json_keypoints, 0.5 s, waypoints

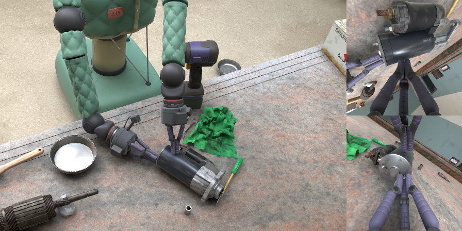R 781 -169 491, 83 55 -9, 35 -39 86, 8. L 815 -118 546, 57 -19 -80, 51 85 16, 2. Camera 1490 -629 1648, -54 39 -74, 48 87 11
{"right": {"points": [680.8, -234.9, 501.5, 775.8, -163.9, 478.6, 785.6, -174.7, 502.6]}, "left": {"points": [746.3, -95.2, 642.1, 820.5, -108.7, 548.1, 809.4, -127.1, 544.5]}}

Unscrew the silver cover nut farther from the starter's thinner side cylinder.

{"right": {"points": [681.0, -235.5, 501.0, 783.4, -174.8, 482.8, 777.3, -163.2, 497.9]}, "left": {"points": [745.0, -95.4, 634.1, 818.4, -109.4, 539.7, 808.2, -126.3, 536.4]}}
